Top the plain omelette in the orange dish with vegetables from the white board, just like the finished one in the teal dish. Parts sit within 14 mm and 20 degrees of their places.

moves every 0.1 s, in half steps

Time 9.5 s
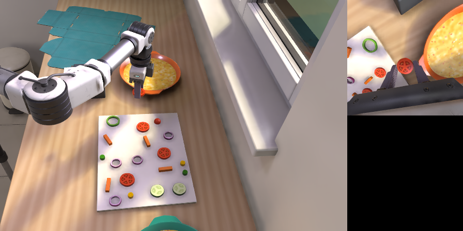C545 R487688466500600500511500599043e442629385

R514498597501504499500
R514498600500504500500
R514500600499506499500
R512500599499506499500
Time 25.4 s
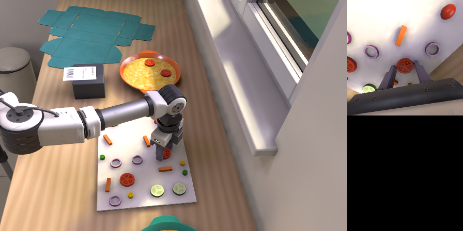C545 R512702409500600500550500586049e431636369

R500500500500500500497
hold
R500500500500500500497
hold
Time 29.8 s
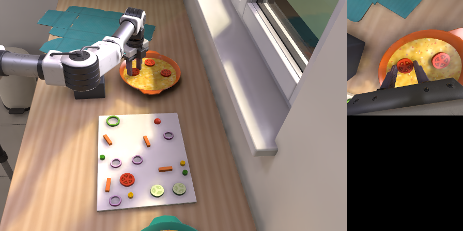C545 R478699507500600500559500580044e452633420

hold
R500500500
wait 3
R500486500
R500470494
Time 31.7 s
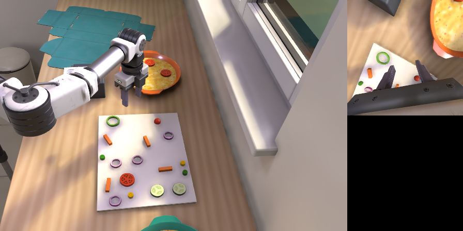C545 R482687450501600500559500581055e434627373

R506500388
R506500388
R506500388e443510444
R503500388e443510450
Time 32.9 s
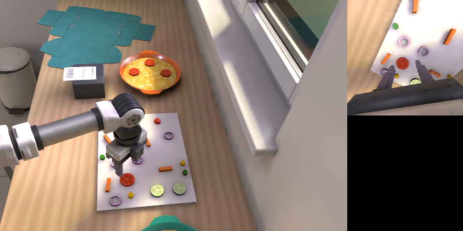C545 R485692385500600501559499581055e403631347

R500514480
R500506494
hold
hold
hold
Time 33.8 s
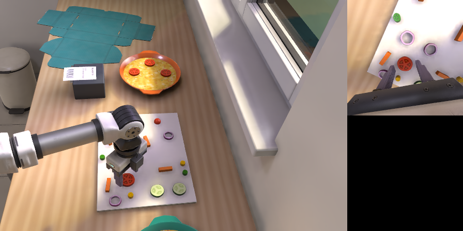C545 R486699383500600500559500581055e403634347

R501524499
R500516500
hold
hold
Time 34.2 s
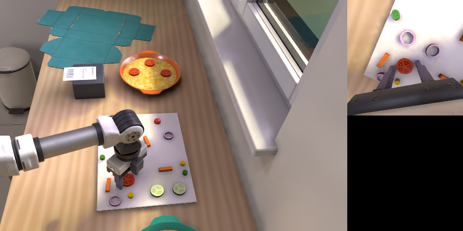C545 R486702383500600500559500581055e403636347

hold
R500500500500500500497
R500500500500500500496
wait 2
R500500500500500500497
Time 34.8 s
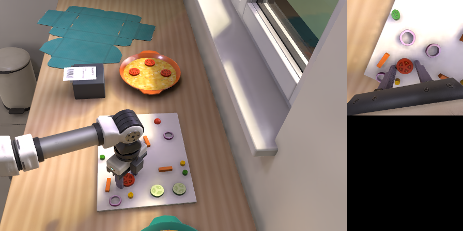C545 R486702383500600500559500581048e403636347

hold
R500500500500500500497
hold
R500500500500500500497
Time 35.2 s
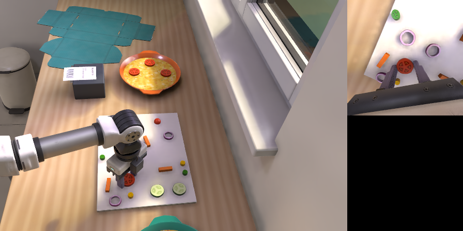C545 R486702383500600500559500581043e403636347

hold
hold
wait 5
R500488500
R500472503
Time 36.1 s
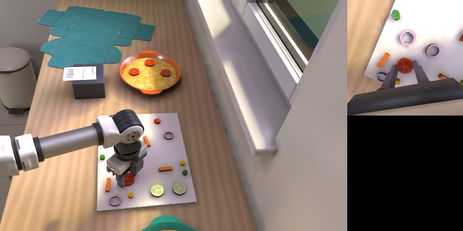C545 R486701383500600500559500581042e403636347

R502450518
R505438541
R508446566
R508464586
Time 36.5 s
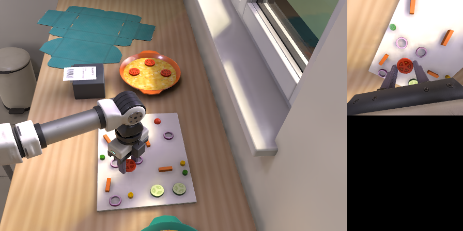C545 R486690390500600500559500580042e406630349

R509482596
R511490600
R511496600e553500538
R511498600e553502541
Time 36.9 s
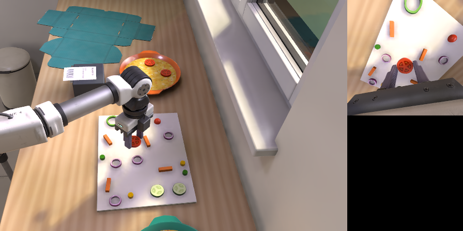C545 R488688411500600500559500580042e416628356

R509500599e553502543
R511498600499500499500e556502549
R509500599e556500555
R511502600e554498559
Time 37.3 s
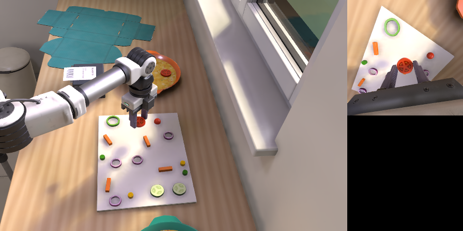C545 R490687431500600499559500581042e428628366

R509502599e551498562
R511498600e549504562
R509500599e546502565
R511500600e546498573
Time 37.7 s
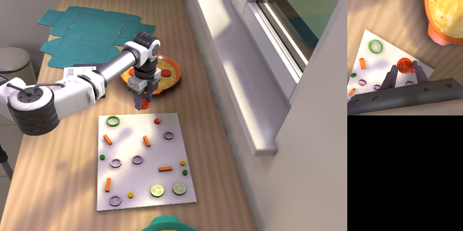C545 R492687451500600500559500580042e438629379

R509500599e543502576
R509498599e539500577
R509500599e535500579
R509502599
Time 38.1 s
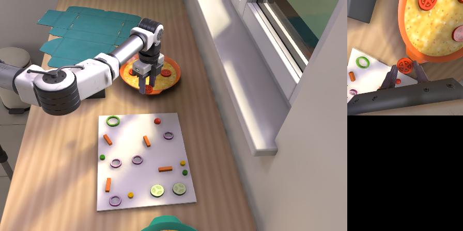C545 R494688472500600500559500580042e446628395

R509504596
R509506590
R508506569
R505504544
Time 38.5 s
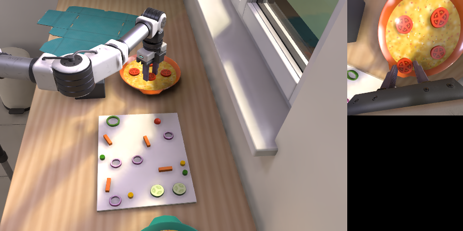C545 R495689489500600499559501581042e451629411

R502502518
R500502506
hold
R500500500
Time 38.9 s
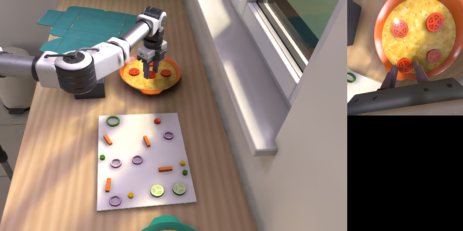C545 R496689492500600500559500580042e451629413

R500502500
R500516500
R500532500
R500542500
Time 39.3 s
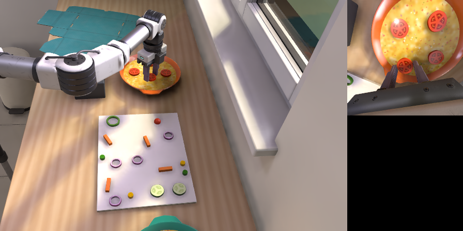C545 R496693492500600500559500580042e451631413

R500540500
R501530499
R500520500500500500510
R500510500
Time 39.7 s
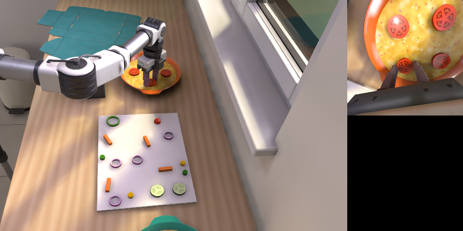C545 R496699492500600500559500581043e451634413

hold
hold
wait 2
R500486500
R501472496
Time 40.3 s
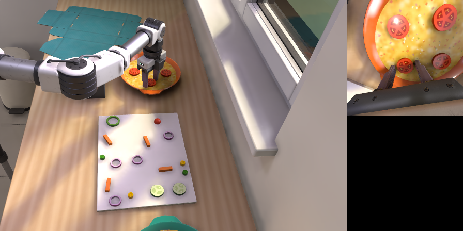C545 R496698492500600500559500581052e451634413

R505454477
R509448450500500500483
R515458425
R516476409
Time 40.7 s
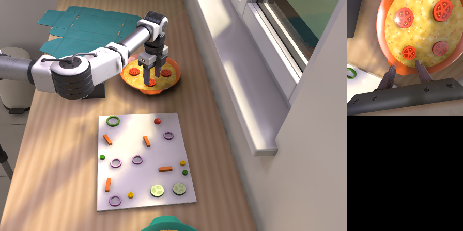C545 R497689483500600500559500581050e450629406

R519490404
R519494401
R519500401
R518508402
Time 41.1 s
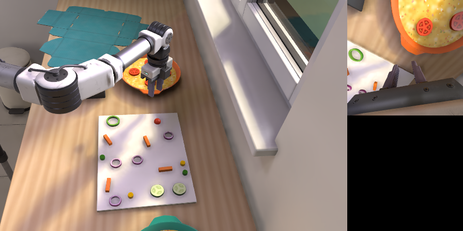C545 R501688463500600500559500580035e445628392

R519518406
R518524414
R512526436
R507522462
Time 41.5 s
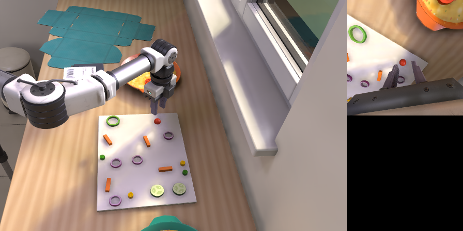C545 R505692446500600500559500580035e440630383

R503514486
hold
R500500500
hold
R500502500
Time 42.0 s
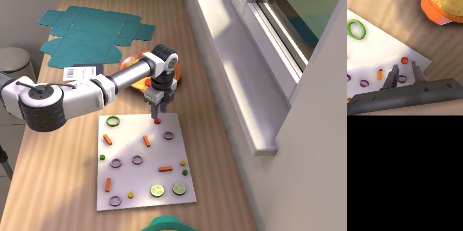C545 R505694444500600500559500581035e440631382

R500514500
R499526499
R499532499
R499532499
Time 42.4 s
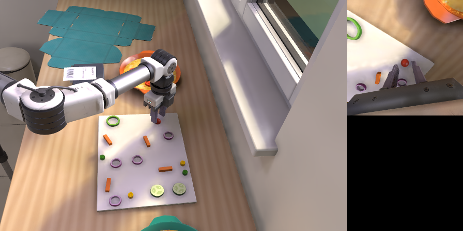C545 R505699444500600500559500581035e440633382

R497526500
R500518500
R500508500
hold
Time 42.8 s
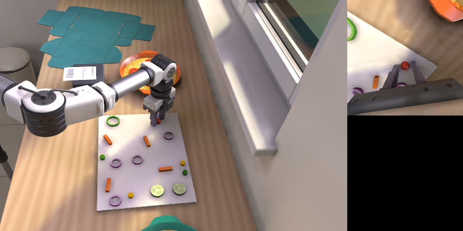C545 R505702444500600500559500581035e440635382

hold
R500498500500500500497
R500500500500500500496
hold
R500500500
R500500500500500500497
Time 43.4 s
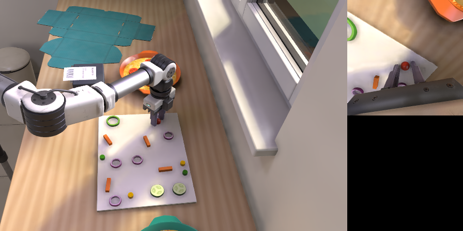C545 R505702444500600500559500581031e440635381

hold
R500500500500500500497
hold
R500500500500500500497
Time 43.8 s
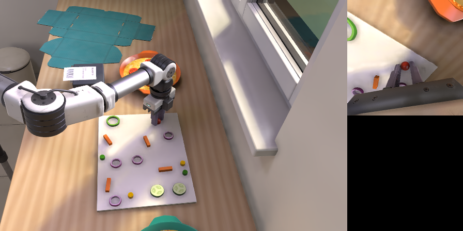C545 R505702444500600500559500581025e440635381

hold
hold
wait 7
R500490500e500502497
R500478503
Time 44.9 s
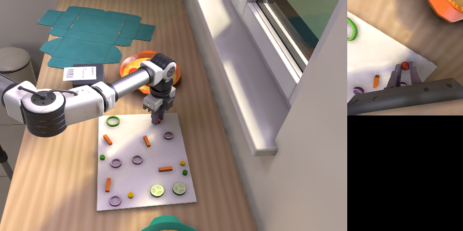C545 R505701444500600500559500581022e440635381

R499458510
R497446520
R495448540
R492462557
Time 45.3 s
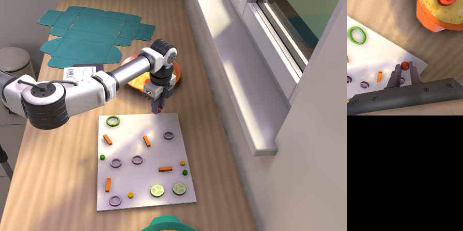C545 R504691450500600500559500581022e441631383

R491474569
R488484572
R487490574
R488494575
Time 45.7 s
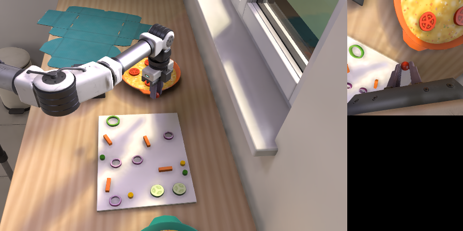C545 R502688464500600500559500581022e445629392

R488498575
R489500574
R489500574
R488500575
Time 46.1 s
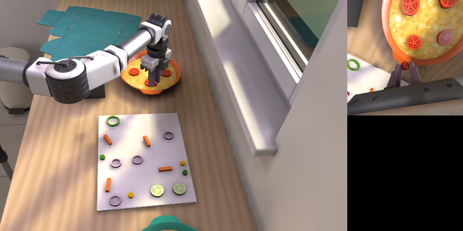C545 R499688479500600499559500580022e449628403

R488500575
R489500574
R489502574
R488502575501500499500
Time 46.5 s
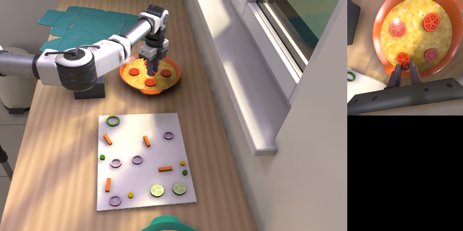C545 R497688495500600499559500580022e451628415

R488504572
R488504567
R492506551
R496506533
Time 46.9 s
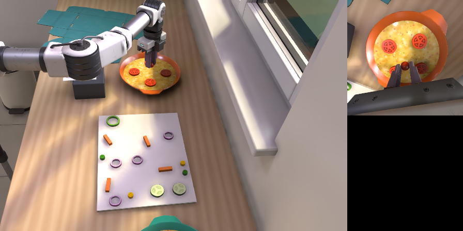C545 R495689507500600500559500581022e452629426

R497504514
hold
R500500500
hold
R501502499
R501516499
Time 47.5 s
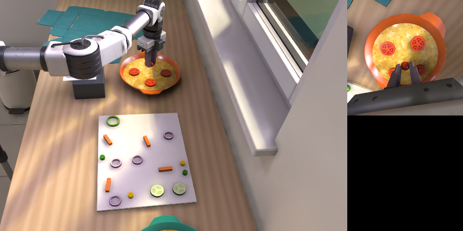C545 R494689508500600500559500581022e452629428

R501532499
R503544500
R501542501
R500532500
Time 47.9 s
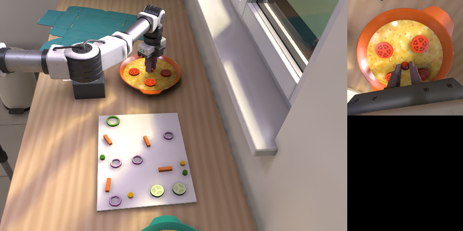C545 R495697508500600500559500581022e453633428

R500520500500500500509
hold
R500502500
hold
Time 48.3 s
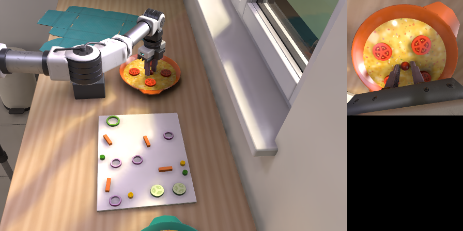C545 R495699508500600500559500581031e453634428

hold
hold
R500484500
R497466494
R487450468
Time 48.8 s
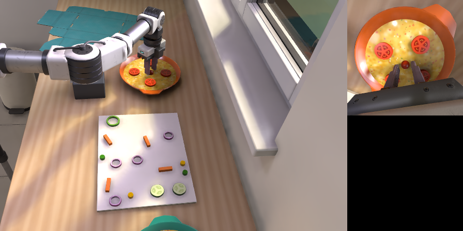C545 R494696508500600500559500581031e453633427

R474448435500500500527
R464460408e488482395
R457478396e481492386
R455494389499500501500e472496383
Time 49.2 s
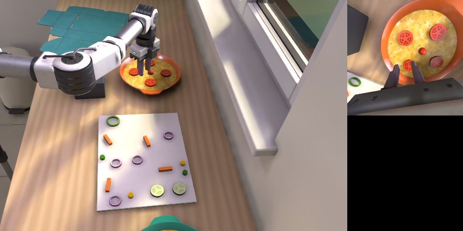C545 R488688491501600500559499581031e450629408

R454498387e465494387
R452500386e457498387
R454502387e451502393
R454504387
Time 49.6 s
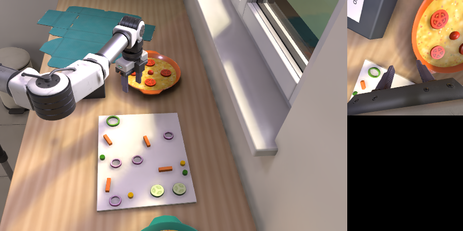C545 R479688468501600500559499580058e442628385

R454508387
R455516391
R458524400
R468526427
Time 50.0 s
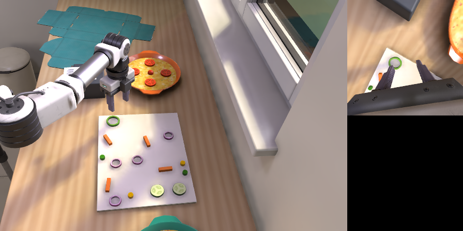C545 R470690447501600500559499580058e428629366

R480524455
R491516480
R499506493
hold
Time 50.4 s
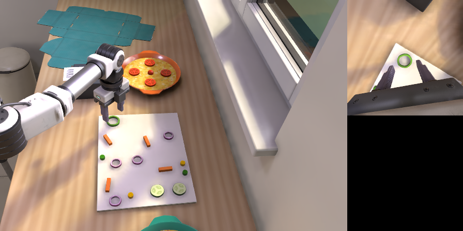C545 R467694440501600500559499581058e423631361

hold
R500514500
R499528501
R497536500
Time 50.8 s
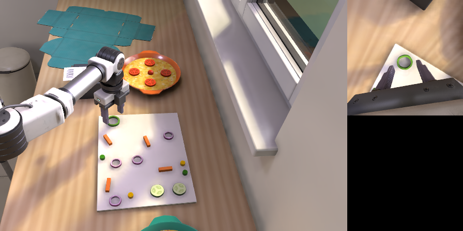C545 R467697441501600500559500581058e424632361

R499532499
R499524499
R500516500
hold
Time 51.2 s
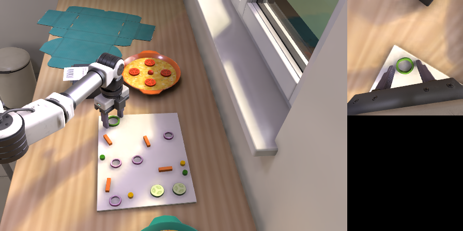C545 R467702441501600500559500581058e424634361

hold
R500500500
R500500500499500501497
R500500500499500501496
hold
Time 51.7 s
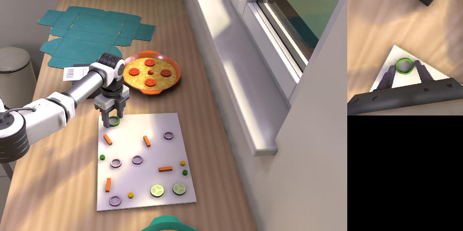C545 R467702441500600499559500581054e424634362

R500500500500500500497
hold
R500500500500500500497
hold
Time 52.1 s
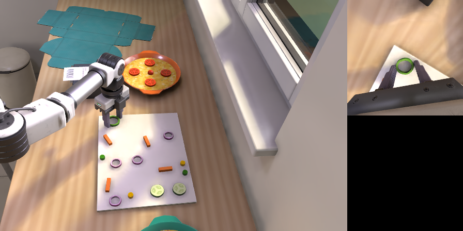C545 R467702441500600499559500581048e424634362

R500500500500500500497
hold
hold
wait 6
R500490500
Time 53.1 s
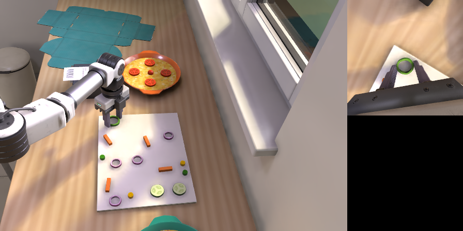C545 R467702441500600499559500581046e424634362

R501476501
R506456511
R512444525
R519448547
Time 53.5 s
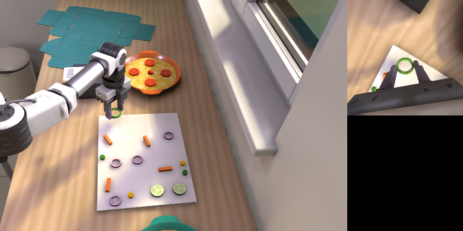C545 R469693444500600499559500581046e426630363

R525462563
R529476573
R532486576501500499500
R532492576e546504565
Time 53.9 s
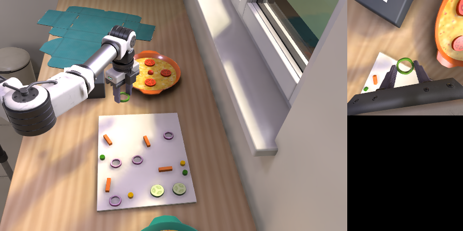C545 R474688459500600500559500580046e435627375

R532496576e544508569
R533500577
R533500577
R530500578
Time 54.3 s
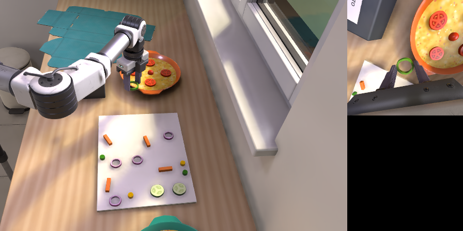C545 R481688474500600500559500580046e444628390

R530498578
R532500576
R532500576
R532502576
